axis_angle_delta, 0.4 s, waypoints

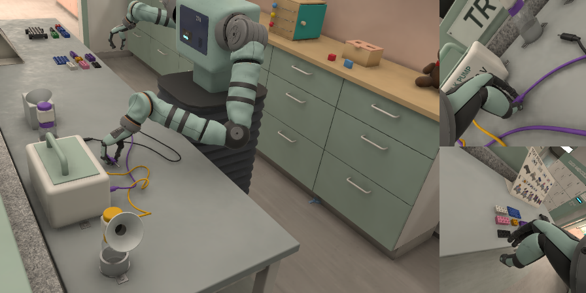R 133 -564 117, 0 0 -100, 68 -74 0, 26, tips 13 20 104, 18 59 105, 4 59 105. L 454 179 15, 0 0 -100, -100 0 0, 7, tips 13 -30 103, 17 -50 105, 0 -49 104. Base. Camera 832 1183 708, -53 -68 -51, -82 56 11

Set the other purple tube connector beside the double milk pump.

right position: 0.0 0.0 0.0; gripper: 2.6; thumb: 0.0 0.0 0.0; index: 0.0 0.1 0.1; middle: 0.0 0.0 0.0
left position: 0.0 -0.1 3.1; gripper: 0.0; thumb: 0.1 -1.8 -0.8; index: 0.0 1.4 -0.5; middle: 0.3 0.7 -0.3
base: 0.0 0.0 0.0
